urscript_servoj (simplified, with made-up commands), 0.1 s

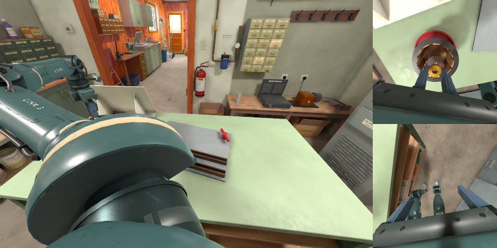R joints 131 42 -125 120 -66 72 -115, 379 -171 1079, 0 0 -100, 0 -100 0, 110. L joints 71 135 -87 63 -73 87 -43, -66 753 1070, 0 0 -100, 48 -88 0, 30. Torso joints 444. Base. Head 63 35. Camera 70 78 1388, 37 72 -58, 89 -46 0
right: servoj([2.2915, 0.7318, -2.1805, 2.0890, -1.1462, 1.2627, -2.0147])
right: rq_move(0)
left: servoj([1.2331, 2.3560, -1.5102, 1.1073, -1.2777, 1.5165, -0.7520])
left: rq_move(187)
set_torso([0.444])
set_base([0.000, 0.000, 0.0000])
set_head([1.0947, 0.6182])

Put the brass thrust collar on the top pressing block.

left: servoj([1.2407, 2.3515, -1.5225, 1.1101, -1.2798, 1.5055, -0.7485])
left: rq_move(215)
set_base([0.000, 0.000, 0.0002])
